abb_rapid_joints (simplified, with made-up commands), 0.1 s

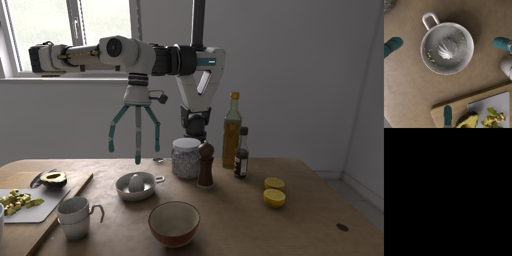R joints 99 93 -85 135 -96 94 -72, 349 -367 127, 12 -12 -98, 39 -91 16, 152, tips 0 -83 200, 71 41 200, -72 41 199. Torso joints 249. Base. Camera 993 -466 405, -87 39 -30, 41 91 0
MoveAbsJ [98.7,93.1,-85.1,134.9,-96.0,94.0,-72.0], v10, fine, tool0;
g_MoveTo 152.3;
Set_thumb [0.0,-82.8,199.8];
Set_index [71.2,41.3,199.9];
Set_middle [-71.7,40.9,199.4];
Set_torso [248.8];
Set_base [0.0,0.0,0.0];

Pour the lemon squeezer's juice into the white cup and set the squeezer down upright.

MoveAbsJ [101.4,94.8,-81.1,143.2,-99.1,96.8,-66.4], v400, fine, tool0;
g_MoveTo 152.7;
Set_thumb [0.0,-82.9,199.8];
Set_index [71.2,41.1,199.8];
Set_middle [-72.0,41.0,199.3];
Set_base [-0.1,0.0,0.0];
